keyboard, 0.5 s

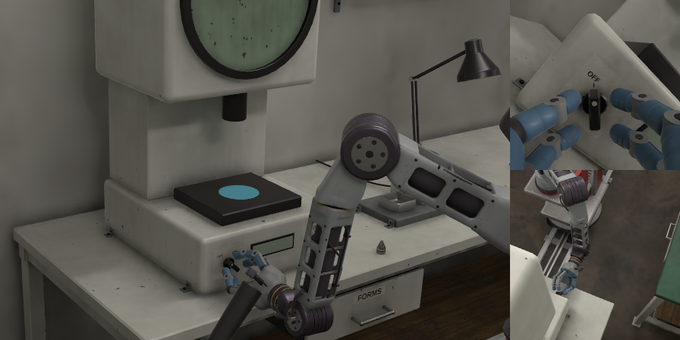R -6 827 1729, -59 -1 81, 58 -71 41, 25, tips 18 -20 147, 18 21 147, -18 21 147, -18 -22 147. Camera 1697, 1 32 95, 100 -4 0

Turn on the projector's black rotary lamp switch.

> a6 w9 x25 thumb 0 9 0 index 0 -8 0 middle 0 -8 0 ring 0 9 0
